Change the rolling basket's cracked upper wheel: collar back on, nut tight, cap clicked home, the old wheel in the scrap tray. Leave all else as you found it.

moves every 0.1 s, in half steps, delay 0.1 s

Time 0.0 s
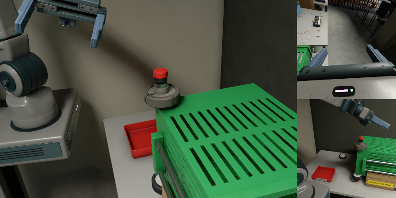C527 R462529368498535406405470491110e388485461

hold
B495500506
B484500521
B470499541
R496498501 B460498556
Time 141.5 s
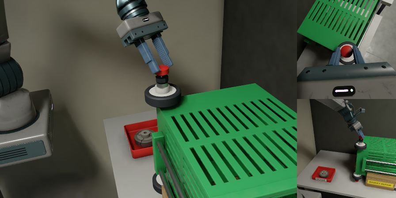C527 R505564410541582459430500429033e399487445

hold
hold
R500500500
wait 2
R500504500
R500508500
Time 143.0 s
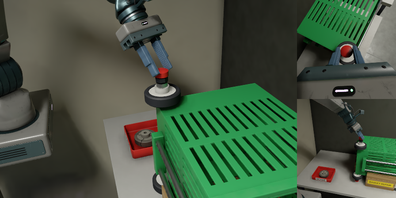C527 R505566410542580458430500429033e399487446

R502502499
R500496500
hold
R500494500
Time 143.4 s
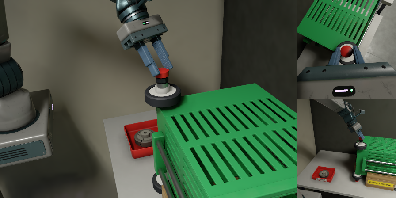C527 R505566410541582459430500429033e399487445

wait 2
R500498500
R500500500498500499523
hold
R500502500500500500500
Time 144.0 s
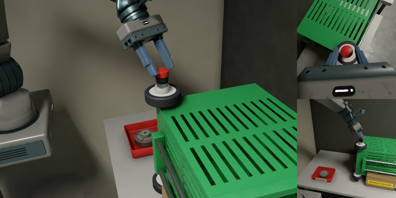C527 R506565410541581459430500429056e399487445

hold
R500500500
R500488500
R499472502
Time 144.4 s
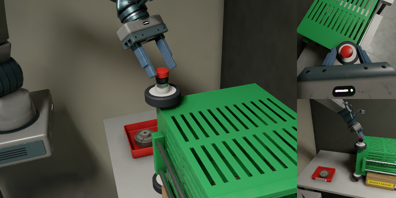C527 R506565410541581459430500429056e399487445

R493448508
R488432519
R475430540
R464440562
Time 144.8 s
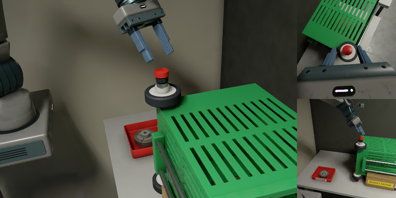C527 R503553414541581459430500429056e394486449

R456450574
R456458574
R466468556
R479480535
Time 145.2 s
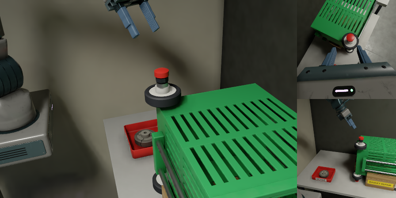C527 R495544428542581459430500429056e384485458

R491492516
hold
hold
hold
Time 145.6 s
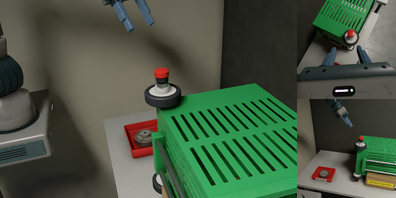C527 R494543430541581459430500429056e382485459

hold
hold
hold
hold
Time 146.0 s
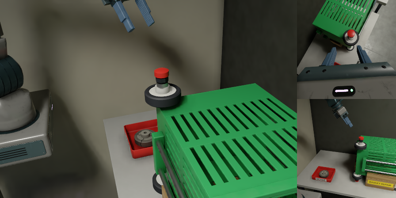C527 R494543430541581459430500429056e382485458

hold
hold
hold
hold
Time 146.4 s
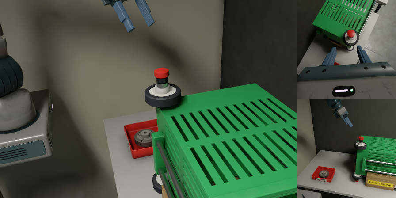C527 R494543430541581459430500429056e382485458

done
